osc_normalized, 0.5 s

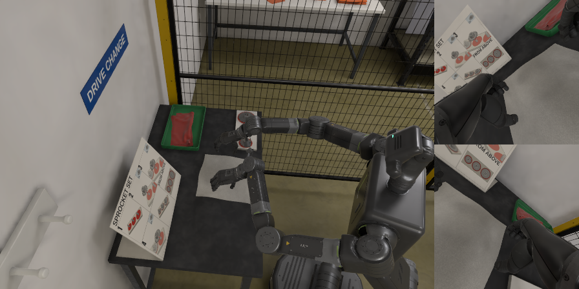R 680 -176 904, 9 3 -100, 95 29 9, 69, tips 15 5 124, 21 89 126, 4 89 125, -12 89 122, -28 92 108. L 605 18 905, 8 3 -100, -95 -30 -8, 60, tips 15 -9 125, 21 -85 126, 4 -83 126, -13 -83 122, -28 -88 109. Base. Camera 306 756 2073, 28 -61 -75, -90 -43 1

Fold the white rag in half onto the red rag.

[-0.084, 0.025, -0.110, -0.033, 0.094, -0.015, -0.87, 0.000, -0.021, 0.000, 0.000, 0.026, 0.001, 0.000, 0.021, 0.000, 0.000, 0.032, 0.001, -0.002, 0.025, -0.014, 0.002, 0.066, -0.108, -0.032, 0.090, -0.001, -0.88, 0.000, 0.051, 0.001, 0.000, -0.053, 0.001, 0.000, -0.062, 0.000, 0.000, -0.057, -0.005, -0.001, -0.042, -0.019, 0.000, 0.000, 0.000]
